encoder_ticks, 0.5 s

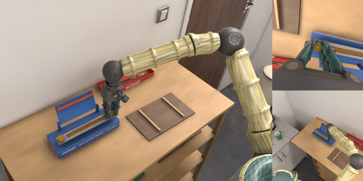R joints 136 22 50 93 -48 -73 71, 756 -53 102, 1 0 -100, 36 93 0, 23. Torso joints 462. Base. Camera 249 664 1054, 35 -64 -68, -83 -55 9
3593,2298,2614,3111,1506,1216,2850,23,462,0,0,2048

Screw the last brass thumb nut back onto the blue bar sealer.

3674,2217,2476,3110,1643,1292,3471,16,461,0,0,2048
